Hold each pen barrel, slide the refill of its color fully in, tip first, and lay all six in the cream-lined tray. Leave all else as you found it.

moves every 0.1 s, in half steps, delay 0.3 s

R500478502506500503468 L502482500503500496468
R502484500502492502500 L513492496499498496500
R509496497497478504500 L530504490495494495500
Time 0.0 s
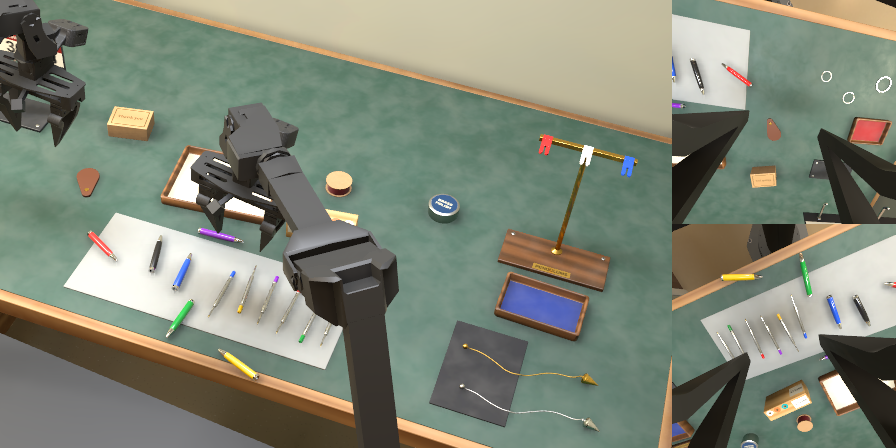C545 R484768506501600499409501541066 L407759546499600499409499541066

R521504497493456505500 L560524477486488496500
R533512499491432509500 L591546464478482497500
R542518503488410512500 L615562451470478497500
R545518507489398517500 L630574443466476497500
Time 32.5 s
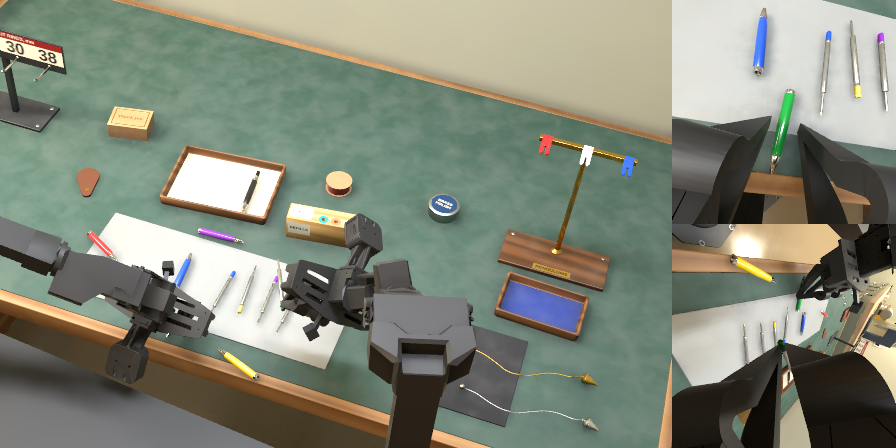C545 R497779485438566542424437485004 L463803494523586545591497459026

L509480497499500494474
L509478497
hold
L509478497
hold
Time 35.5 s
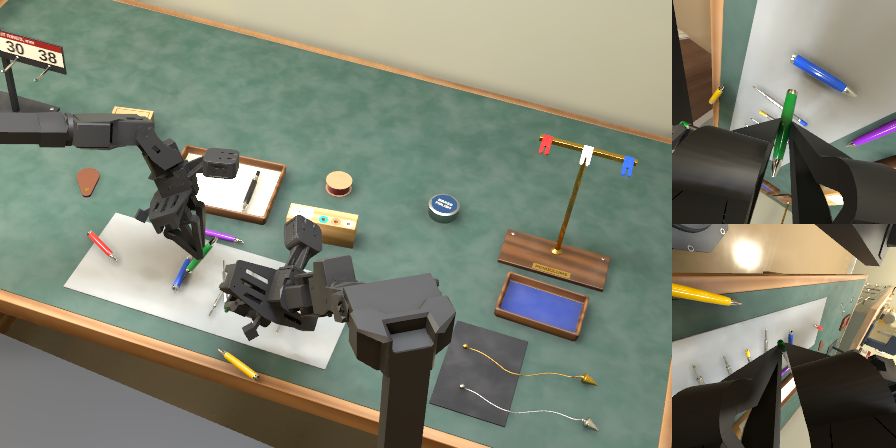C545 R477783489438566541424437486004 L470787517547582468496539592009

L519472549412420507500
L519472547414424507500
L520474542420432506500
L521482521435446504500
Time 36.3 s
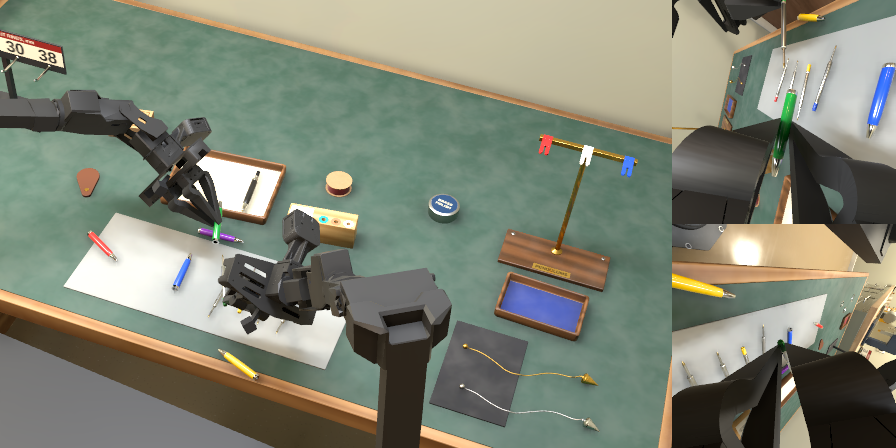C545 R476783490438566541424437486004 L475783528575552458445583504009

hold
hold
hold
R500486512 L501486492498502498500
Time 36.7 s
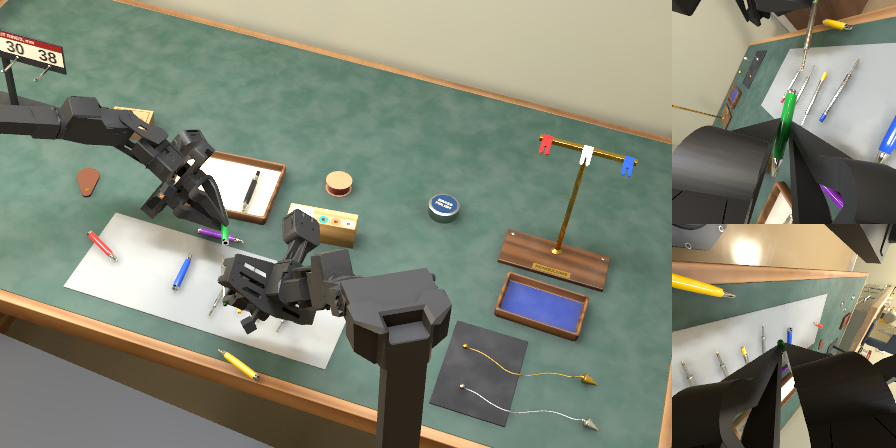C545 R476783490438566541424437486004 L477784526577549459444583493009

R502484512506500501500 L500482486
R502482512 L500480486500504500500
L502478486500504498500
R502484512506502503500 L506474489501502496500
R502484512506504503500 L510470487
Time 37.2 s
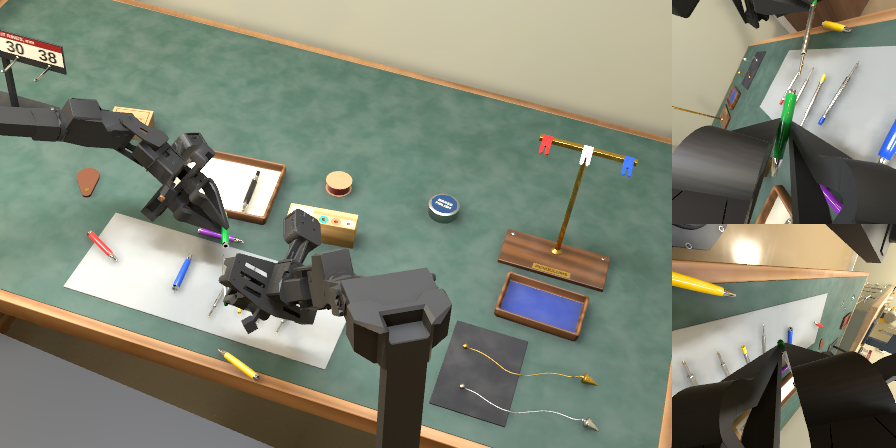C545 R477783491438566541424437486004 L477784525576549458443582492009

R504486515504506503500 L513468480499502494500
L515468470
R504488513502506502500 L516470464499504494500
R504488513501506504500 L516470460
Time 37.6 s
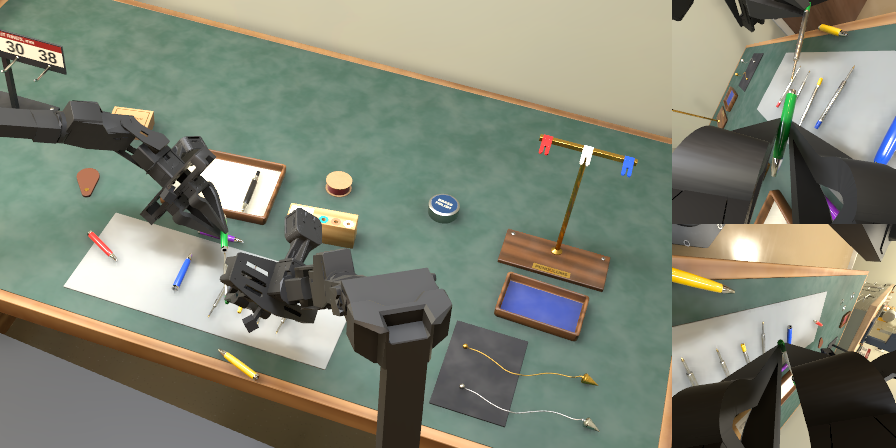C545 R477783491438566542424437486004 L477784524576549457443582493009

L514470452499508496500
R506488513 L513470443499510496500
R506488513504506503500
hold
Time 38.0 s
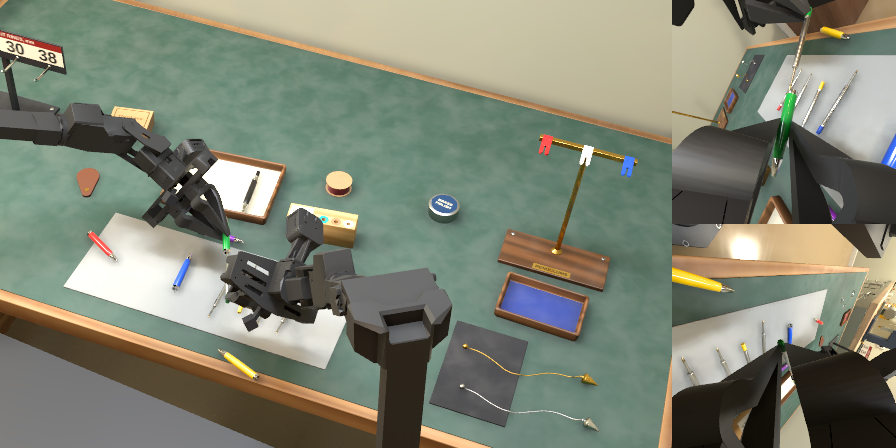C545 R477783492438566543424436488004 L478784523576549457443582492009

hold
R503490507502500500500 L506470473499508494500
R498492502502496498500 L501468496499504492500
L499468504
hold
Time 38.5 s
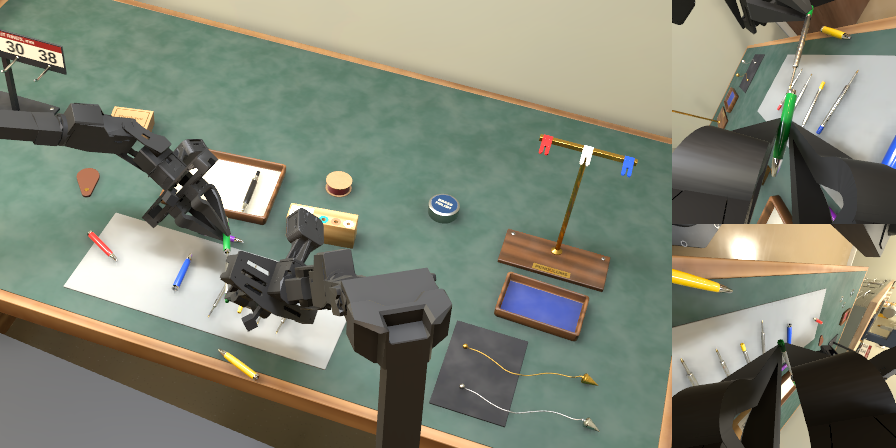C545 R477783492438565543424436488004 L478784523576549458443582492009

R499488508 L503472505501498496500
R500486510504502503500 L509472497
R502486512504504503500 L512472486501500496500
R502486514503504505500 L514470474
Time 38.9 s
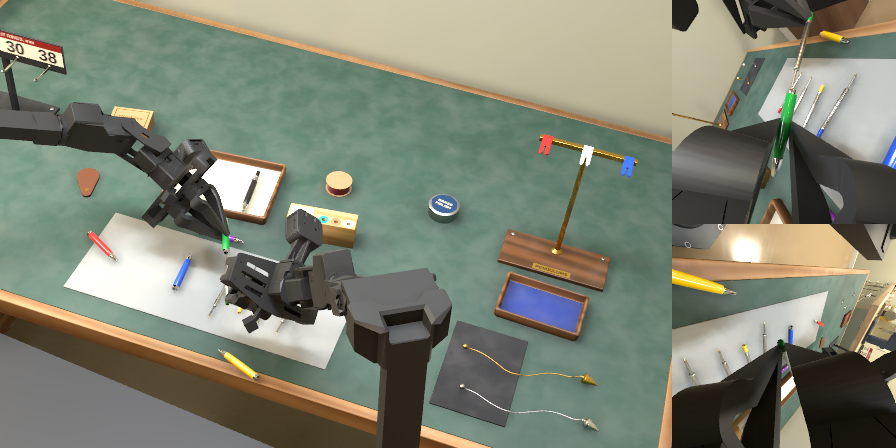C545 R477783491438566542424437487004 L477784522576548456444582492009

R502486512504504503500 L515470468501504494500
R500486512504504503500 L515470468
R500486512502504502500 L511470469501504494500
L508470473501506494500
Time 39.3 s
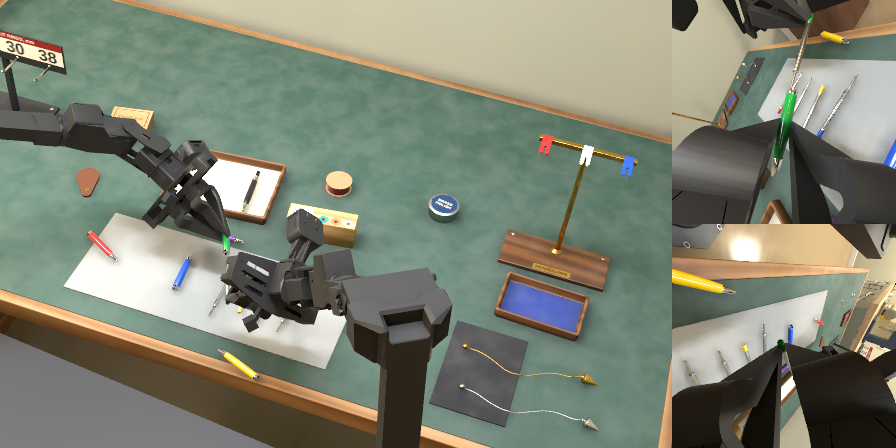C545 R477783491438566543424436488004 L478784521576548456443582492009

L505470479
R500486512
L505468491
hold
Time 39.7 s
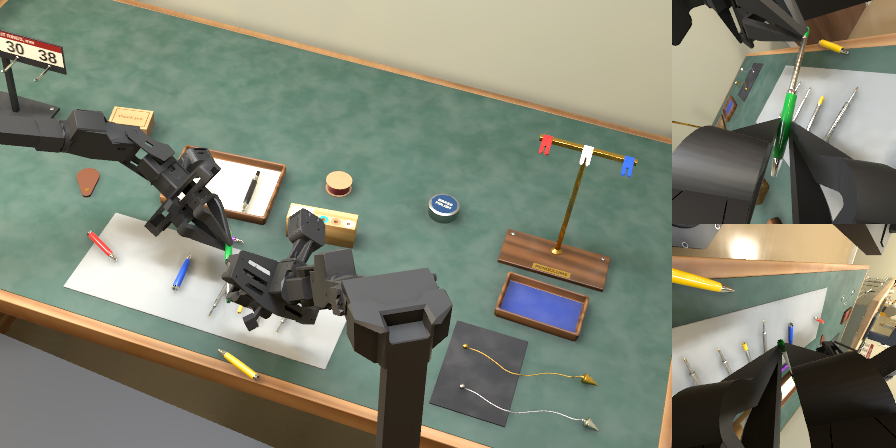C545 R478783492438566543424436490004 L479784516575548454443582493009

hold
R500486510504502503500 L509468491
R500486510501504504500 L513470484
R504486513501506504500 L516468472
R506486513501508504500 L520468465501504494500
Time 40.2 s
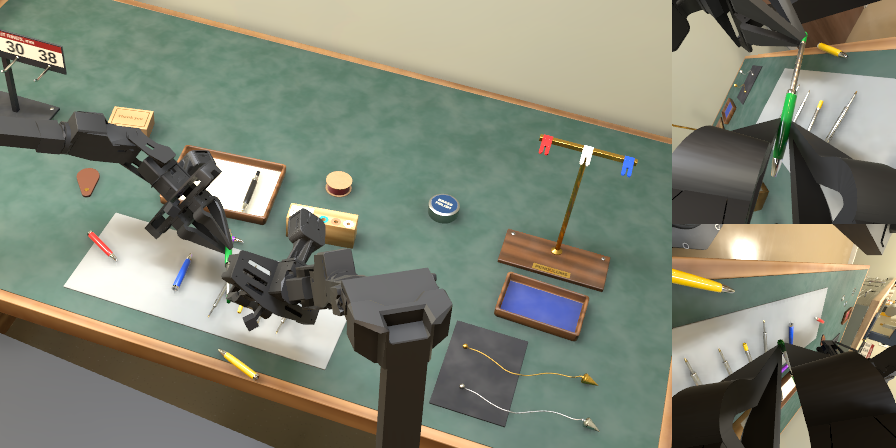C545 R478783492438566543424436490004 L479784515574548453443582493009

R506484515501508504500 L521466457499504494500
R506486515501508504500 L519466454499506492500
R506486515501508504500 L517468456
R506486515 L515470458499506494500
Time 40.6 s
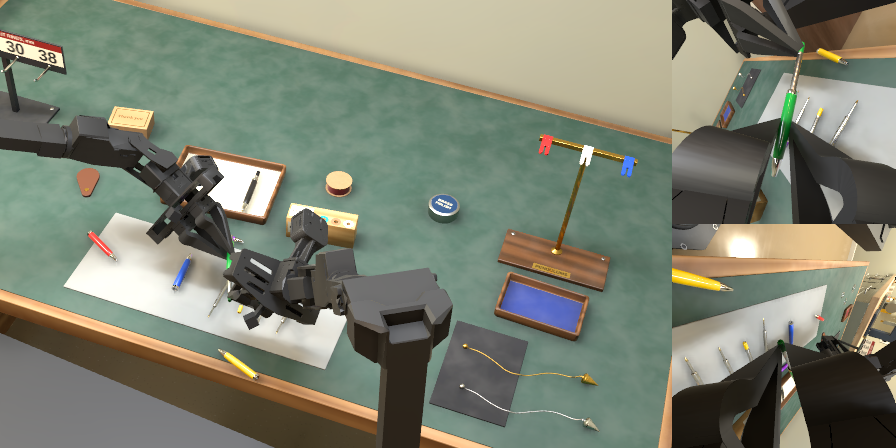C545 R478783492438565544425434492005 L480783511574548452443582494009

R504486515502506502500 L512470461
R504488515502506502500 L511470467
L510468477499502494500
hold
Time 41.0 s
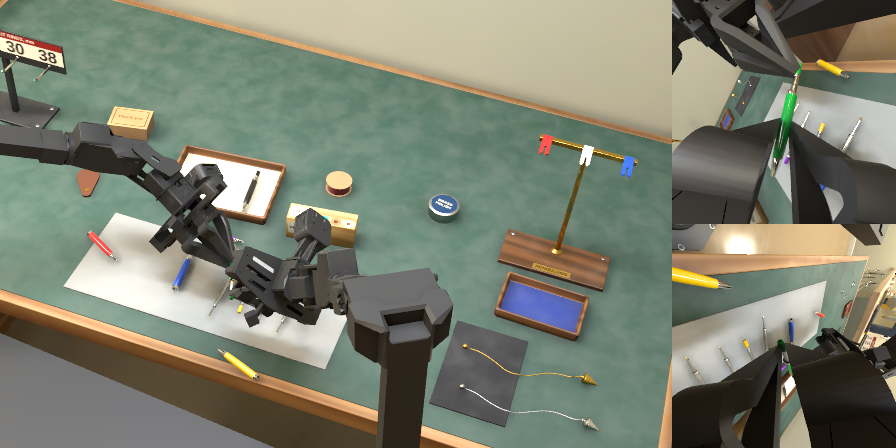C545 R479783493439565545426433495004 L481783505573547450443582495009

hold
R502486512504504503513
hold
hold
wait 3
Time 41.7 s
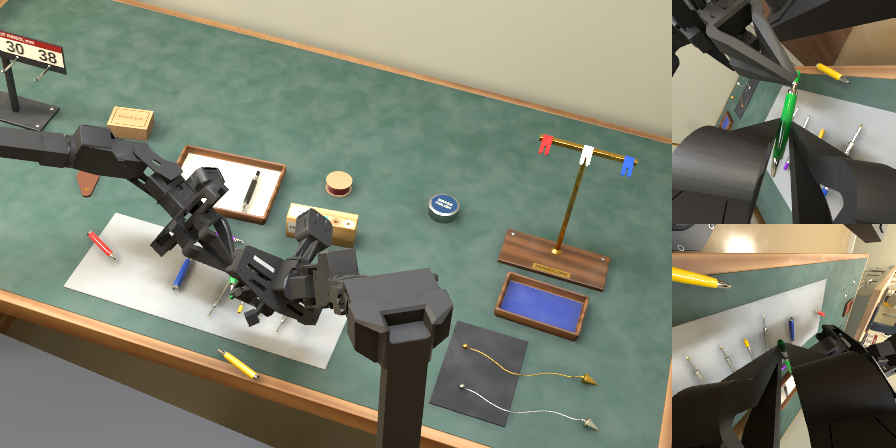C545 R479783493439565545426433496004 L482783505573547450443582495009

R500488510
hold
R503482507
R510470500506500499500
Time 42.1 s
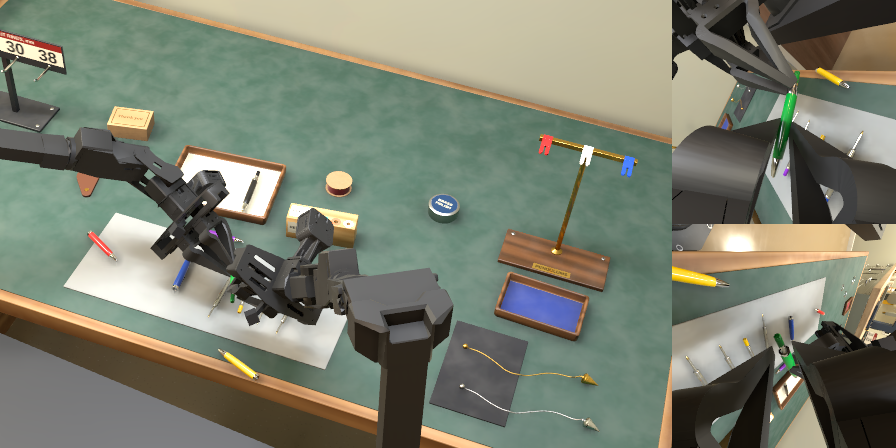C545 R479783493439565546426433496017 L482783503572547449444582495009

R516458499509502493500 L504456499501502494500
R520446501512504486500 L500432500503504492500
R519454507508506475500 L488430500505512497500
R512480512497506465500 L471446504503520507500
R505496523496506459500 L455456505503532517500
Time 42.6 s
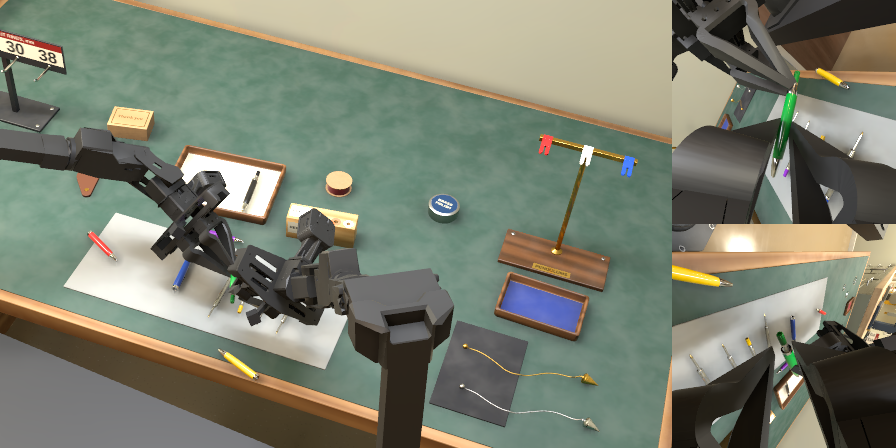C545 R480782493441566546425434497017 L482783503572547449443582495009

R499494534505506456500 L440460507506544527500
R494500540509504455516 L428468505507552533500
R492506539505502454500 L418484503510556538500
R492508541507504453500 L413492503514558541500
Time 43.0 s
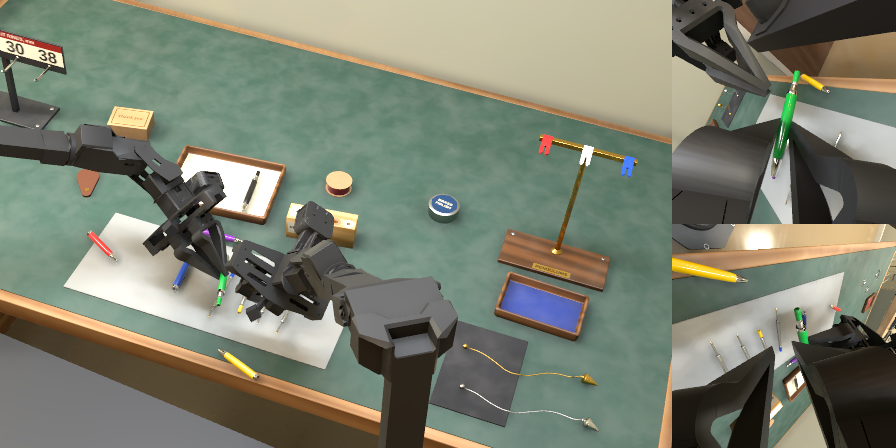C545 R483782493456578545414448504017 L476783502561553441435576502009

R494508541514508452500 L411494502516558539500
R494504538519508458500 L410494506518558537500
R493496529 L409494510523560536500
R493490521513498484500 L409494512525560536500
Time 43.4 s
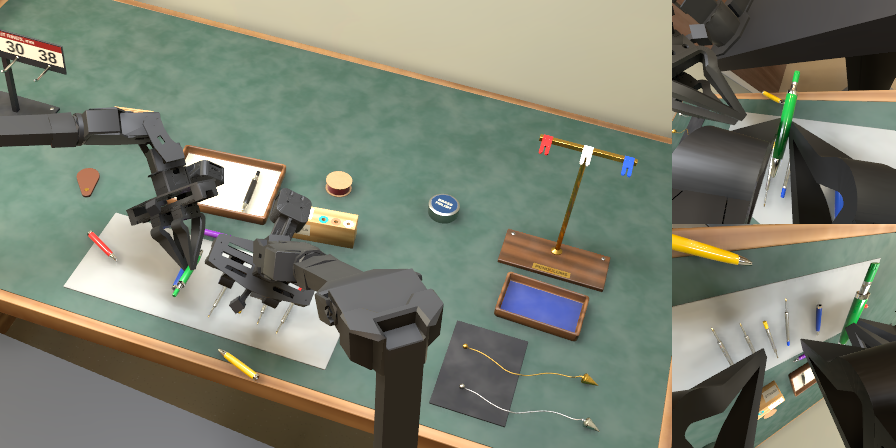C545 R483785498477586546405470510033 L463782502528566430425560527009

L409494512527560535500
L410484516532560529500
L419464526535560522500
L430458534541560512500
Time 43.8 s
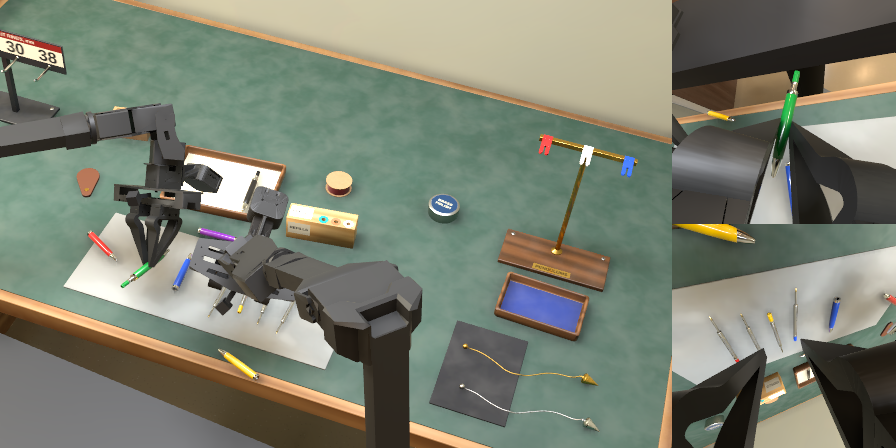C545 R483786501492585552402484511033 L448783503490576435427539556009

L445458542544558505500
L458456548541562494500
L467456554535570493500
L479464559525576496500
